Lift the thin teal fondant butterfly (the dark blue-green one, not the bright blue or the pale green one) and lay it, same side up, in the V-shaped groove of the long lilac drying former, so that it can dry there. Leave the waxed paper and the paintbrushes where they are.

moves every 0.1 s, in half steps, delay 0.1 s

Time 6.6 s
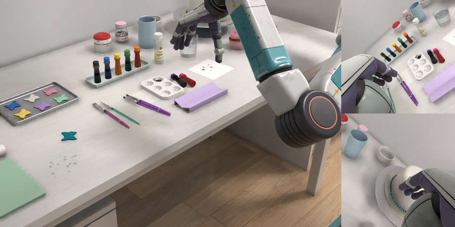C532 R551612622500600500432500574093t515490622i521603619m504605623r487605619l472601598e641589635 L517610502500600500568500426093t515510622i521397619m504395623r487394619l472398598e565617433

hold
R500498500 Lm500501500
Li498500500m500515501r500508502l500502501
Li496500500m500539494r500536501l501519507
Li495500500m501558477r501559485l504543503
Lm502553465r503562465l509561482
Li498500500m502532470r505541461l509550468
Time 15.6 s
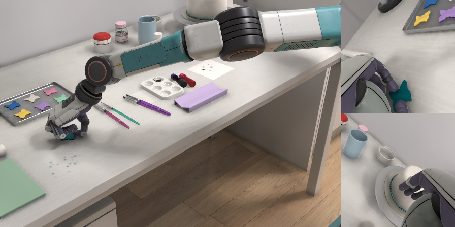C532 R551612622500600500432500574093t515490622i521603619m504605623r487605619l472601598e641589635 L433662484500600500599500515003t518470604i519436603m506468575r492472568l483470559e535588473

L500492500
L502486500
L502482500i501505498m500499499r500499498
L500478500
L500472500t499500499i501504497
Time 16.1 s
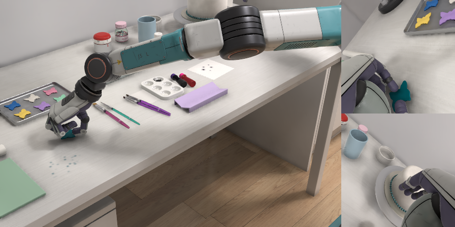C532 R551612622500600500432500574093t515490622i521603619m504605623r487605619l472601598e641589635 L433658484500600500599500515002t518469604i518436605m507467573r492471567l483469558e535586472

L500474500m500500501l501500502
L500484500i501504498
hold
hold
hold
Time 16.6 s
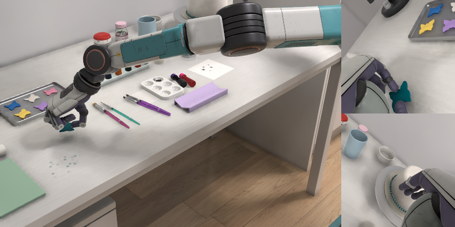C532 R551612622500600500432500574093t515490622i521603619m504605623r487605619l472601598e641589635 L433655484500600500599500515003t518470603i519436605m507467573r492471567l483469559e535585471

L506476501
L513454504500498500500
L534452516500492500500
L556462530500486500500
L574476538500484498500t500498500i501505498
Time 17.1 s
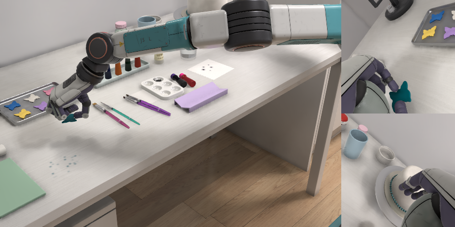C532 R551612622500600500432500574093t515490622i521603619m504605623r487605619l472601598e641589635 L438647487500600500598500519003t518470603i519436605m507467574r492471567l483469559e540578463

L588490544500482498500l500500501
L591498549500482500500
L591498549500482500500m500500499r499500498
L593500547500482498500
L593500547501482496500
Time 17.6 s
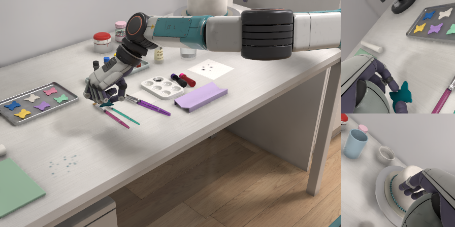C532 R551612622500600500432500574093t515490622i521603619m504605623r487605619l472601598e641589635 L465644500499600500593501537003t518470605i519437605m507467573r492471567l483469559e546582450

L593500547499480496500
L593500547498480498500e497492506
L593502547500482498500e493484515
L593504545501482496500e492468521
L593502547499482496500e488456534
